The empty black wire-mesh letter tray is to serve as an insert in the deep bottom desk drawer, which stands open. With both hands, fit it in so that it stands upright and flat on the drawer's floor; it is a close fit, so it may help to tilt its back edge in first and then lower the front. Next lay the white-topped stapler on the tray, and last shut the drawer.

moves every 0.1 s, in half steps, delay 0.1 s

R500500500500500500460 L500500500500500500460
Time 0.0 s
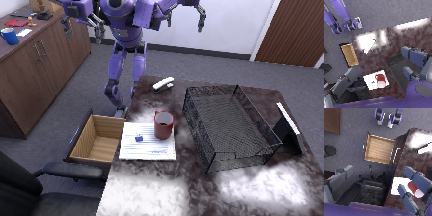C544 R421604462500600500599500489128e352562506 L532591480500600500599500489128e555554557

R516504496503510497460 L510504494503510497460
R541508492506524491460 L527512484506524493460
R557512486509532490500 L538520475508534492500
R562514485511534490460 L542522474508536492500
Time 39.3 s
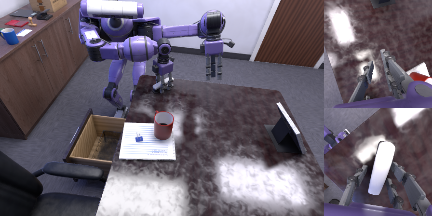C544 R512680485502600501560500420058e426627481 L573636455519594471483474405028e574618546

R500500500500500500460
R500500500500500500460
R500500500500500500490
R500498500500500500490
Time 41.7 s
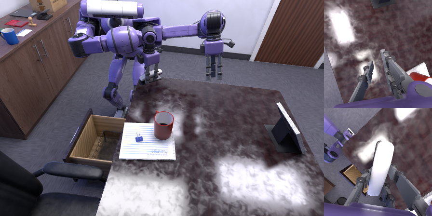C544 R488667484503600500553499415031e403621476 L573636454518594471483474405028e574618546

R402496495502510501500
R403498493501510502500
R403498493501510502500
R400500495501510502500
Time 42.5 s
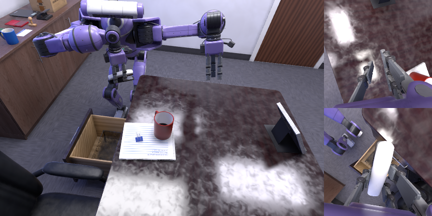C544 R445669481503600500538499407031e361625480 L573636455518594471483474405028e574618546

R439578482501516502500
R461592482499514502500
R478598482500514500500e472550511
R486602484500514500500e481550510
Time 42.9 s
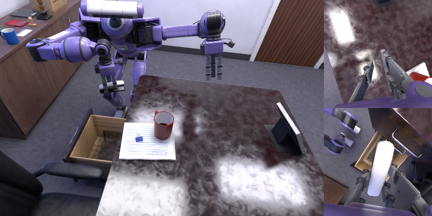C544 R435689477502600501527500404031e350637484 L573636454518594471483474405028e574618546

R488602482500514500500e487554509
R490602483498514499500e489556510
R492602481498514499500e491556510
R492602481498514499500e495556511
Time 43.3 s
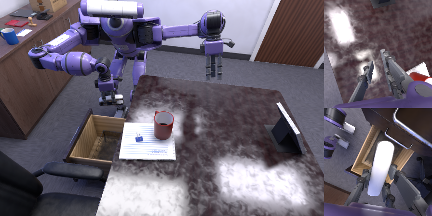C544 R433712473502600500517500401031e348649486 L573636454519594471483474405028e574618546

R490602481500514500500e495554511
R490602483500514500500e497554512 L500500500
R490602483498514499500e500554515
R492600483498512499500e502552515
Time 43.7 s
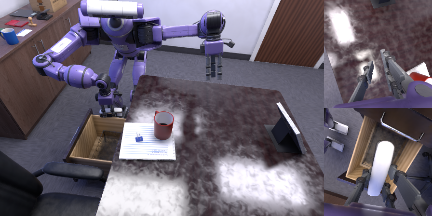C544 R431735469502600500506500400031e348661489 L573636454519594471483474405028e574618546

R492602483499512498500e505552514
R492602481499514498500e509552515
R490602483498512499500e513552514
R493600486498510499500e517550515
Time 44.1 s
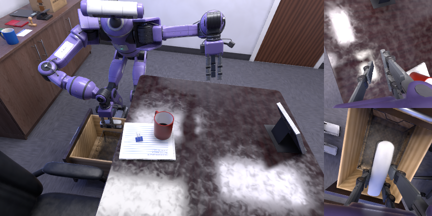C544 R429757466503600500497500400031e350672492 L573636454519594471483474405028e574618546

R494600490498508499500
R498594491498506499500
R499590496500504500500
R501586496
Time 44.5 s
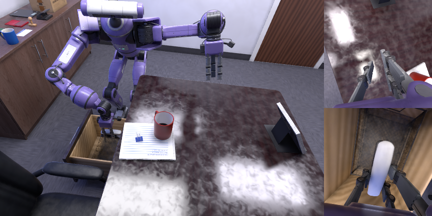C544 R428779464502600500492501400031e355683495 L573636454519594471483474405028e574617546

R501582496
R501578498
R500574500
R502568501
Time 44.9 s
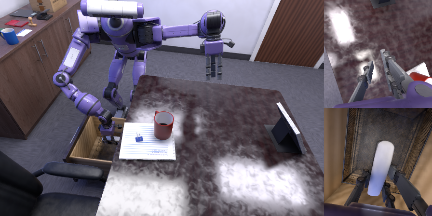C544 R427797464502600500492501400031e362692498 L573636454519594471483474405028e574617546

R502560501
R502534499
hold
hold
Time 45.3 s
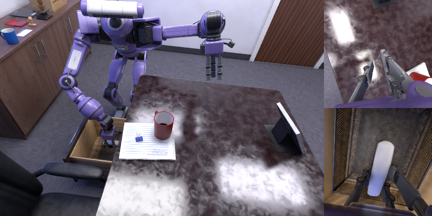C544 R428805464503600500492500400031e366697500 L573636454519594471483474405028e574617546

hold
R501516498
R501534498
R501538502
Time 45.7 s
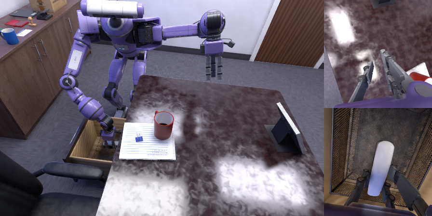C544 R428809464503600500492501400031e368698501 L573636454519594471483474405028e574617546

R502532501
R500528500
R500524500
R498520499
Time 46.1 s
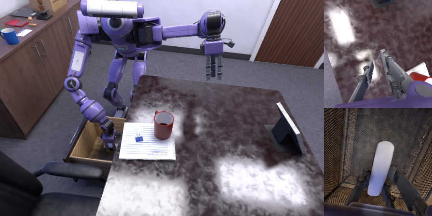C544 R428816464503600500492500400031e372702503 L573636454519594471483474405028e574617546

R500518500
hold
R499504502498502499525
hold
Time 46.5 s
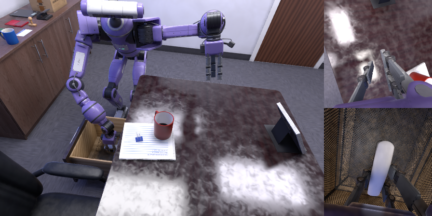C544 R428818464503600499491500400031e374703504 L573636454519594471483474405028e574617546

hold
R500498500
hold
hold
